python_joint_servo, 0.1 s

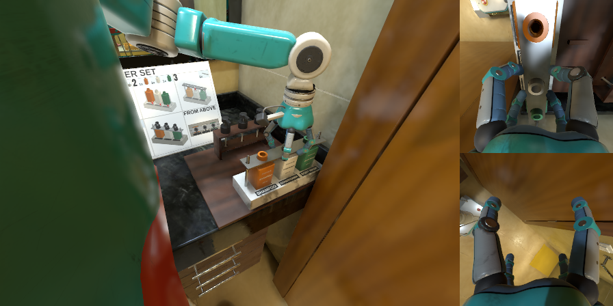R joints 85 140 -38 128 -52 87 -63, 236 -437 626, 56 -3 -83, -7 -100 -1, 126, tips 0 -73 123, 72 0 123, 0 72 123, -72 0 123. L joints 41 54 -54 98 63 -83 -3, 437 306 132, 2 1 -100, -64 77 -1, 51, tips 0 32 123, 33 0 123, 0 -33 123, -33 0 123. Torso joints 600. Base. Head 58 38. Camera 121 73 406, 42 67 -62, 85 -53 0
right.servo_j([1.486, 2.439, -0.666, 2.228, -0.909, 1.521, -1.093])
right.gripper.move(0.126)
right.move_thumb(0.000, -0.073, 0.123)
right.move_index(0.072, 0.000, 0.123)
right.move_middle(0.000, 0.072, 0.123)
right.move_ring(-0.072, 0.000, 0.123)
left.servo_j([0.712, 0.936, -0.939, 1.718, 1.105, -1.451, -0.049])
left.gripper.move(0.051)
left.move_thumb(0.000, 0.032, 0.123)
left.move_index(0.033, 0.000, 0.123)
left.move_middle(0.000, -0.033, 0.123)
left.move_ring(-0.033, 0.000, 0.123)
torso.move(0.600)
base.move(0.000, 0.000, 0.000)
head.move(1.013, 0.667)

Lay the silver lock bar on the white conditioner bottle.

right.servo_j([1.484, 2.437, -0.664, 2.228, -0.909, 1.521, -1.091])
left.servo_j([0.711, 0.934, -0.940, 1.714, 1.103, -1.449, -0.051])
left.gripper.move(0.037)
left.move_thumb(0.000, 0.021, 0.119)
left.move_index(0.016, 0.000, 0.118)
left.move_middle(0.000, -0.017, 0.118)
left.move_ring(-0.017, 0.000, 0.118)
